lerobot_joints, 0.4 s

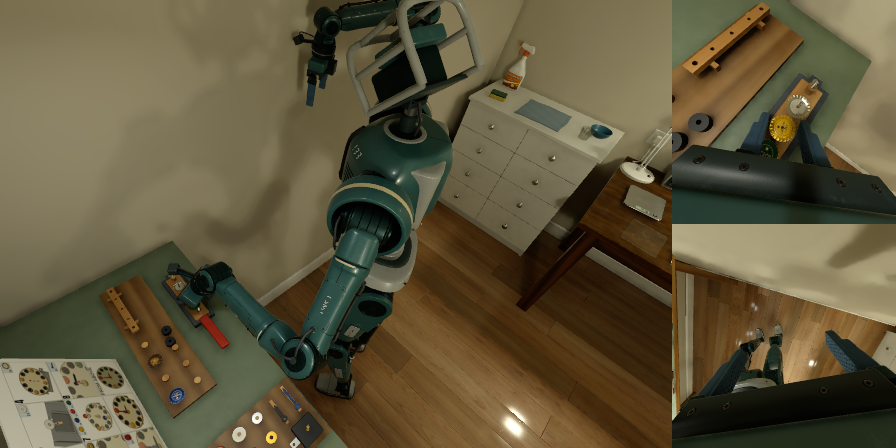R joints -3 133 28 122 133 -81 42, 328 -267 1274, 8 -2 -100, 0 -100 2, 110. L joints 8 46 -24 104 -151 55 28, 501 317 889, 61 -5 -79, -6 -100 1, 41. Torso joints 508. Base. Camera 31 741 1810, 11 -67 -73, -95 -28 11
{"right_j1.pos": -2.5, "right_j2.pos": 132.6, "right_j3.pos": 27.5, "right_j4.pos": 122.3, "right_j5.pos": 133.3, "right_j6.pos": -81.2, "right_j7.pos": 42.1, "right_grip.pos": 100, "left_j1.pos": 7.8, "left_j2.pos": 46.1, "left_j3.pos": -23.8, "left_j4.pos": 103.6, "left_j5.pos": -151.0, "left_j6.pos": 55.4, "left_j7.pos": 27.6, "left_grip.pos": 37, "t1.pos": 508.0, "forward.pos": 0.0, "left.pos": 0.0, "turn_left.pos": 0.0}

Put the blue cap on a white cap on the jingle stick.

{"right_j1.pos": -2.5, "right_j2.pos": 132.6, "right_j3.pos": 27.6, "right_j4.pos": 122.3, "right_j5.pos": 133.3, "right_j6.pos": -81.2, "right_j7.pos": 42.2, "right_grip.pos": 100, "left_j1.pos": 7.7, "left_j2.pos": 49.5, "left_j3.pos": -21.3, "left_j4.pos": 108.3, "left_j5.pos": -147.9, "left_j6.pos": 59.2, "left_j7.pos": 28.7, "left_grip.pos": 37, "t1.pos": 508.0, "forward.pos": 0.0, "left.pos": 0.0, "turn_left.pos": 0.0}
